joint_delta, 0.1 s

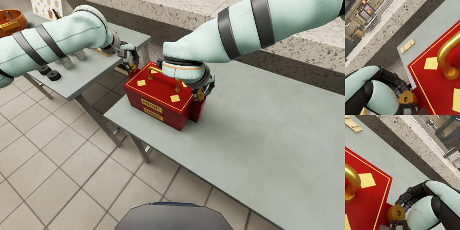R joints 138 36 -116 107 -114 95 -69, 506 -69 138, -1 0 -100, 65 -76 -1, 21, tips 11 23 104, 20 57 105, 5 56 104. L joints 89 63 -64 92 91 -72 54, 644 178 138, 0 0 -100, -94 34 0, 20, tips 16 -22 105, 19 -54 105, 4 -55 105. Torso joints 155. Base. Camera 202 5 473, 56 3 -83, 4 -100 -1

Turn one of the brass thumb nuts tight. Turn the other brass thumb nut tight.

R499491500483513518509485t505521493i498490497m500492497 L494500508491518511451485t497476491i499512496m500510496 B500500500
